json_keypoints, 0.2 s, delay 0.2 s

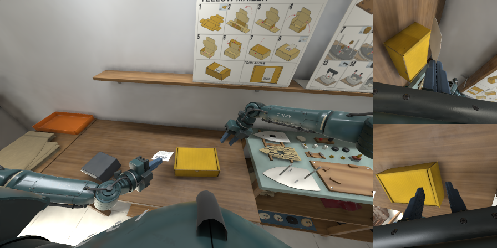R 543 -136 151, -5 34 -94, 12 -93 -34, 40. L 380 168 165, 83 -42 -38, 42 1 91, 0. Base. Head 8 42. Camera 112 11 638, 74 10 -67, 14 -99 0
{"right": {"points": [548.5, -176.7, 263.6, 539.4, -107.8, 161.3, 546.7, -163.8, 140.6]}, "left": {"points": [281.5, 217.7, 210.3, 384.7, 167.6, 173.8, 376.2, 167.4, 155.6]}, "base": [0.0, 0.0, 0.000], "head": [0.138, 0.734]}

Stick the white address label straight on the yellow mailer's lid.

{"right": {"points": [548.5, -176.8, 263.5, 539.4, -107.8, 161.2, 546.6, -163.8, 140.5]}, "left": {"points": [309.4, 132.7, 210.9, 415.1, 87.8, 174.4, 406.7, 87.2, 156.3]}}
